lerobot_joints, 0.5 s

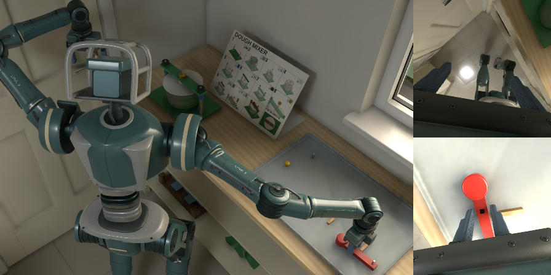R joints 97 125 -107 50 -86 78 -126, -56 -784 852, -2 0 -100, 78 -62 -1, 30. L joints 151 47 -119 108 132 -97 53, 357 218 1177, 0 0 -100, 0 -100 0, 110. Torso joints 368. Base. Camera -905 -449 2203, 68 13 -73, 17 -98 -1
{"right_j1.pos": 96.6, "right_j2.pos": 124.9, "right_j3.pos": -107.4, "right_j4.pos": 49.8, "right_j5.pos": -86.0, "right_j6.pos": 78.5, "right_j7.pos": -126.3, "right_grip.pos": 27, "left_j1.pos": 151.0, "left_j2.pos": 47.4, "left_j3.pos": -119.1, "left_j4.pos": 108.1, "left_j5.pos": 132.0, "left_j6.pos": -97.2, "left_j7.pos": 52.9, "left_grip.pos": 100, "t1.pos": 368.4, "forward.pos": 0.0, "left.pos": 0.0, "turn_left.pos": 0.0}

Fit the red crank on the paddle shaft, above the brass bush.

{"right_j1.pos": 98.4, "right_j2.pos": 124.6, "right_j3.pos": -109.9, "right_j4.pos": 48.8, "right_j5.pos": -85.9, "right_j6.pos": 77.2, "right_j7.pos": -126.6, "right_grip.pos": 27, "left_j1.pos": 151.0, "left_j2.pos": 47.4, "left_j3.pos": -119.1, "left_j4.pos": 108.1, "left_j5.pos": 132.0, "left_j6.pos": -97.2, "left_j7.pos": 52.9, "left_grip.pos": 100, "t1.pos": 368.4, "forward.pos": 0.0, "left.pos": -0.1, "turn_left.pos": 0.0}
